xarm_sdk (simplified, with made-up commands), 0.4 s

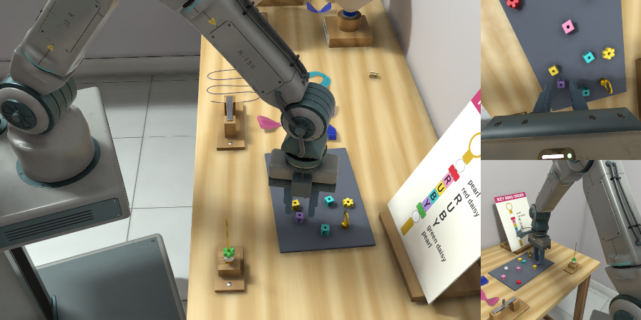R 459 -294 41, 0 0 -100, 88 -47 0, 30. Camera 166 -871 798, 21 68 -70, 95 -32 -2
arm.set_servo_cartesian([458.7, -294.0, 40.9, 180.0, -0.3, 62.0])
arm.set_gripper_position(231)

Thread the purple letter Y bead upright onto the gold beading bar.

arm.set_servo_cartesian([458.9, -294.0, 20.1, 180.1, -0.4, 61.0])
